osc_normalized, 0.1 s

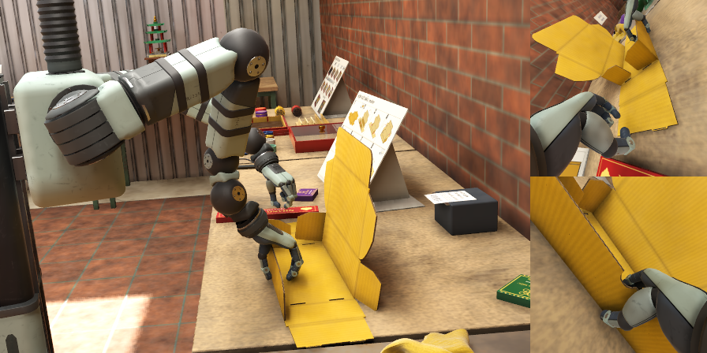R 409 -89 15, -2 1 -100, 100 -9 -2, 30, tips 12 16 104, 16 62 105, 3 56 105, -10 52 102. L 525 235 44, 7 -14 -99, -34 93 -15, 11, tips 14 -22 91, 14 -55 92, 5 -36 63, -8 -34 55. Base. Camera 56 -1273 537, 26 93 -25, 95 -29 -7

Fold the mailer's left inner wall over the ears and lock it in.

[0.001, 0.002, 0.000, 0.000, 0.000, 0.000, 0.34, 0.000, 0.000, 0.000, 0.000, 0.000, 0.000, 0.000, 0.000, 0.000, 0.000, 0.000, 0.000, 0.000, 0.008, -0.040, -0.015, -0.002, 0.034, 0.78, 0.001, 0.006, 0.006, -0.006, -0.018, 0.006, 0.000, 0.000, 0.000, 0.000, 0.000, 0.000, 0.000, 0.000, 0.000]
